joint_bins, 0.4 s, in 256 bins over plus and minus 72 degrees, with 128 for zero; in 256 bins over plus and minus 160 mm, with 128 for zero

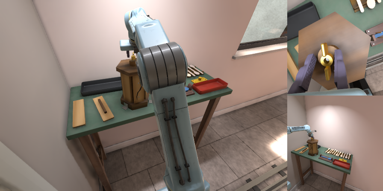R joints -12 24 -24 66 -12 72 164, 669 -50 1338, 48 -12 -87, -23 -97 0, 37. Torso joints 593. Base. Head -21 38. Camera 20 154 1593, 74 -28 -61, -35 -94 0

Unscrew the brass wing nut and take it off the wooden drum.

127 126 128 132 128 126 129 130 128 128 128 128 128 128
